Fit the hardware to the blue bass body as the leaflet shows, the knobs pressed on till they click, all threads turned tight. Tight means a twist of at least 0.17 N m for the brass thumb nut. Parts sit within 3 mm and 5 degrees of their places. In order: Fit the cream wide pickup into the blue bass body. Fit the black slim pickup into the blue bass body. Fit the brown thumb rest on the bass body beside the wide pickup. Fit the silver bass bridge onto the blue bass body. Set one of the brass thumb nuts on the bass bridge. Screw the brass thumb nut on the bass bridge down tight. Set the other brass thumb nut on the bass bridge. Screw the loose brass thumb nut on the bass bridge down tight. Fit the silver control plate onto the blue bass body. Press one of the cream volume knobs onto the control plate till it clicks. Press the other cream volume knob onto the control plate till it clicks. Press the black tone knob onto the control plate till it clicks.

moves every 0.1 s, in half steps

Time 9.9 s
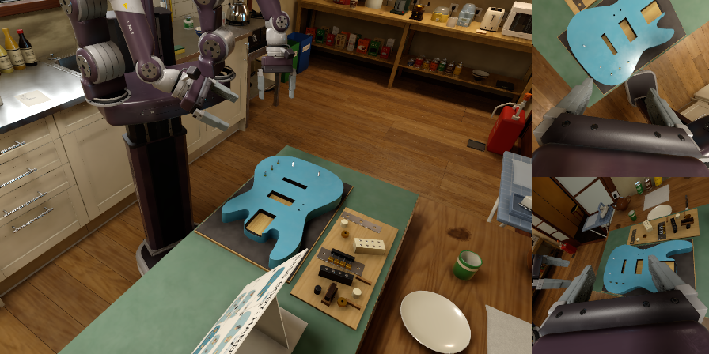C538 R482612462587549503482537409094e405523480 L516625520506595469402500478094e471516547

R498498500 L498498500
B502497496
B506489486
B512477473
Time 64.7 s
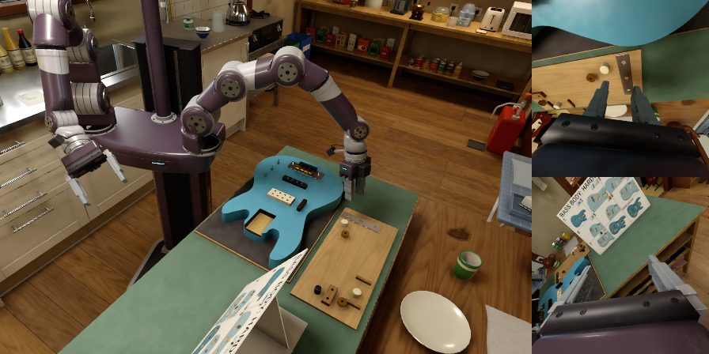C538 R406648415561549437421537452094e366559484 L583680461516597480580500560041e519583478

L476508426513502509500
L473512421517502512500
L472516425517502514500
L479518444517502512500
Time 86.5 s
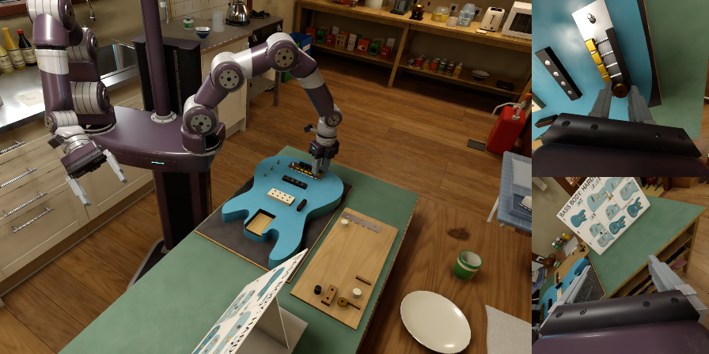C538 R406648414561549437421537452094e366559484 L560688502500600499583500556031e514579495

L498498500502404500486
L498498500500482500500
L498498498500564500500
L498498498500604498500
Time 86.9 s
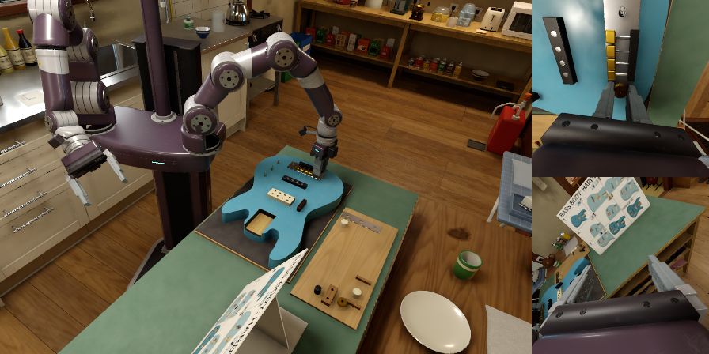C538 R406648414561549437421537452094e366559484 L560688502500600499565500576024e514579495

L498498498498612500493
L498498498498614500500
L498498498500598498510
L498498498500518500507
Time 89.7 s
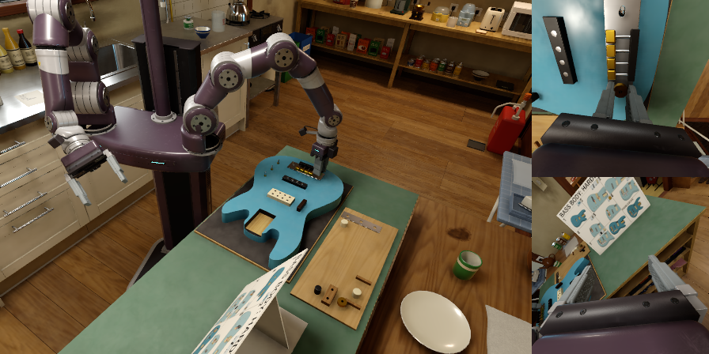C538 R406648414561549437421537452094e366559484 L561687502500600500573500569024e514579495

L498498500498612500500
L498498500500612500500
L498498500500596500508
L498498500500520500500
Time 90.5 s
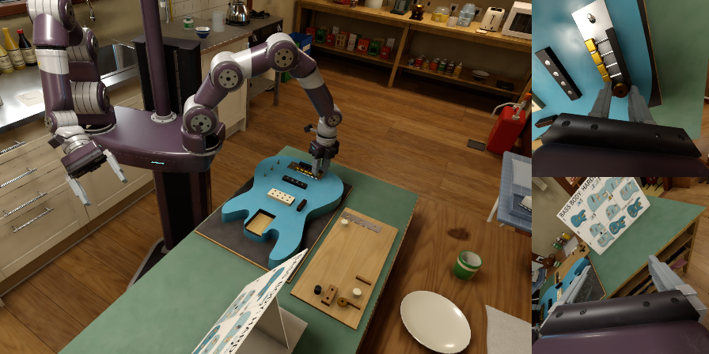C538 R406648414561549437421537452094e366559484 L560687502500600499583500556031e514579495

L498498500502404500485
L498498500500482500500
L498498498500564500500
L498498498500604500500
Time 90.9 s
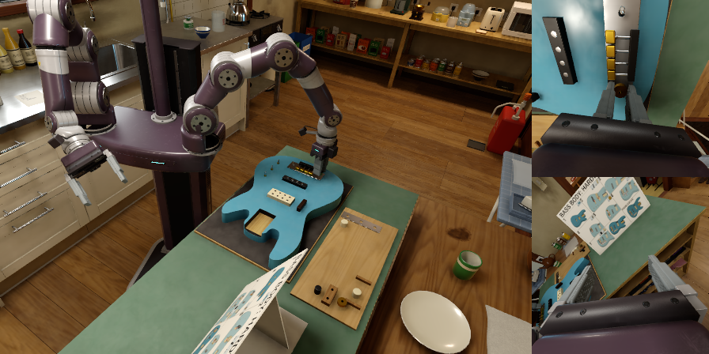C538 R406648415561549437421537452094e366559484 L560688502500600500572500569023e514579495

L498498498498612500500
L498498498498612500500
L498498498500596500510
L498498498500520498509
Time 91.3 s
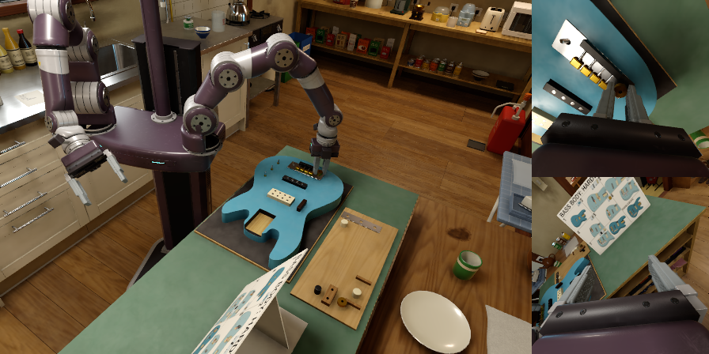C538 R406648415561549437421537452094e366559484 L561688502500600499600500504023e514579495

L498498498500436500500
L498498500500396500500
L498498502500388500500
L498498502500388500500
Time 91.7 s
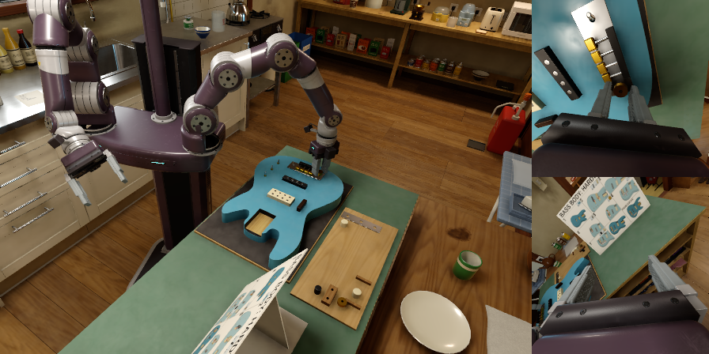C538 R406648414561549437421537452094e366559484 L560688502500600499583500556032e514579495

L498498500502402500485
L498498500500480500500
L498498498500564500500
L498498500500606500500
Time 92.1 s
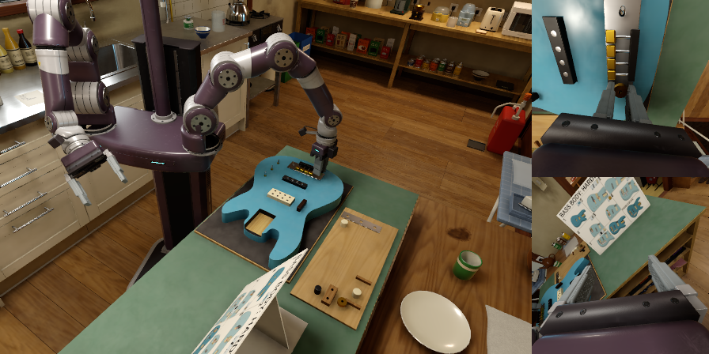C538 R406648415561549437421537452094e366559484 L561688502500600500572500569023e514579495

L498498500500614500500
L498498498498612500500
L498498498498596500510
L498498500500518500509
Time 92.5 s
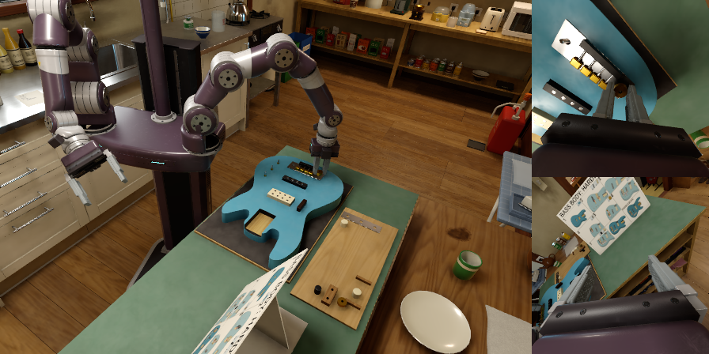C538 R406648415561549437421537452094e366559484 L561688502500600499600500496033e514579495

L496498500500436500500
L496498500500396500500
L498498500502388500500
L500498500502388500500
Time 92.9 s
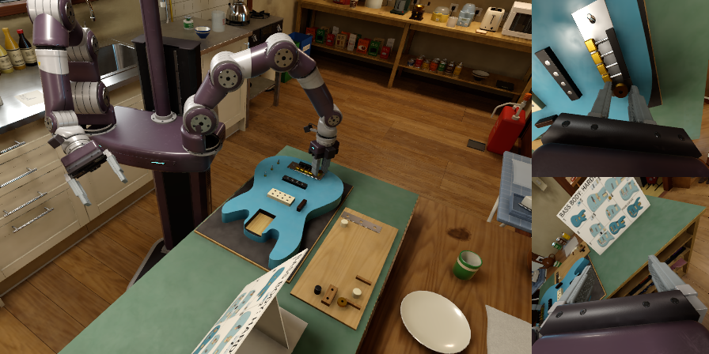C538 R406648414561549437421537452094e366559484 L560688502500600499588500547032e514579495

L500498500500404500485
L498498500500480500500
L498498500500564500500
L498498500498604500500
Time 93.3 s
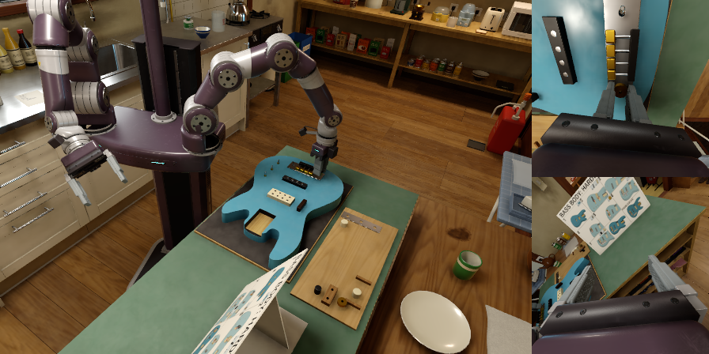C538 R406648414561549437421537452094e366559484 L561688502500600500573500569023e514579495

L498498500498612500500
L498498500500612500500
L498498500500596498510
L498498500500520500509
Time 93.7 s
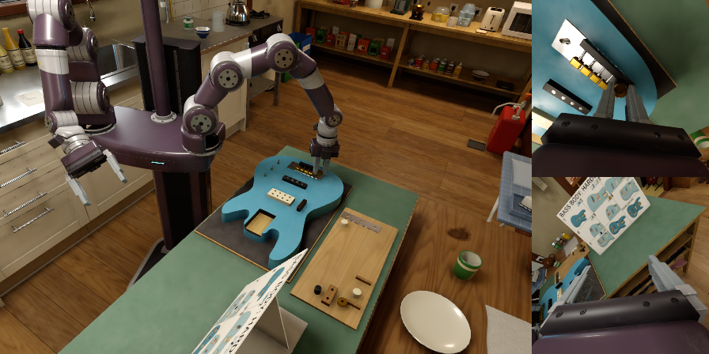C538 R406648414561549437421537452094e366559484 L561688502500600499600500497031e514579495

L496498500500436500500
L498498500500396500500
L498496500502388500500
L498498500502388500500
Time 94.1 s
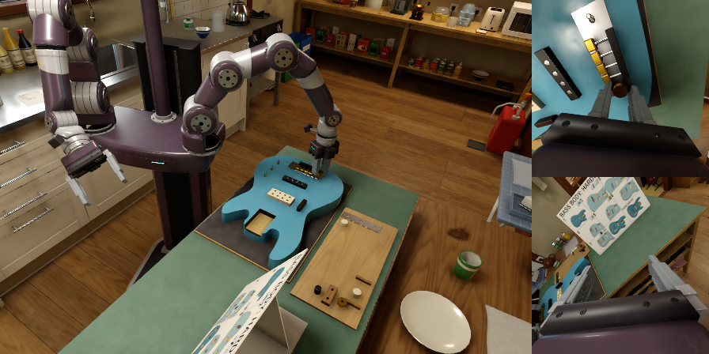C538 R406648415561549437421537452094e366559484 L560687502500600500583500556032e514579495

L498498500500404500485
L498498500500480500500
L498498500500564500500
L498498498498604500500
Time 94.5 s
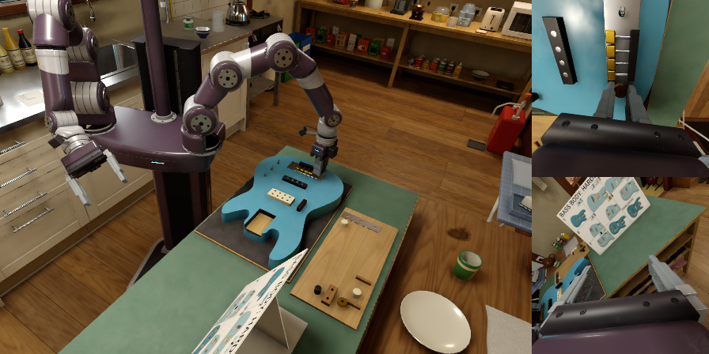C538 R406648414561549437421537452094e366559484 L560688502500600500572500569023e514579495

L498498498498612500500
L498498498500614500500
L498498500500598500510
L498498500500518500509
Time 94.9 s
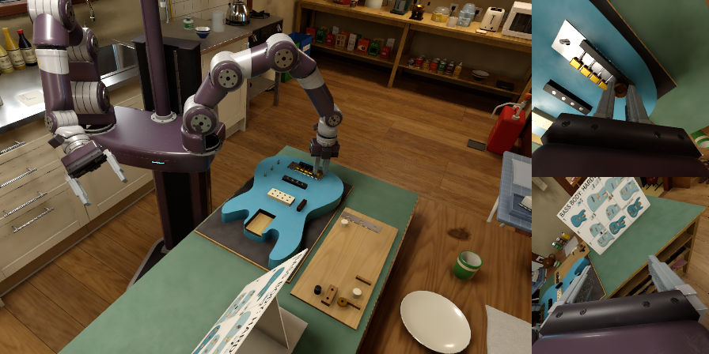C538 R406648415561549437421537452094e366559484 L561688502500600500600500503023e514579495

L498498498500434500500
L496498500500396500500
L496498500500388500500
L498498500502388500500
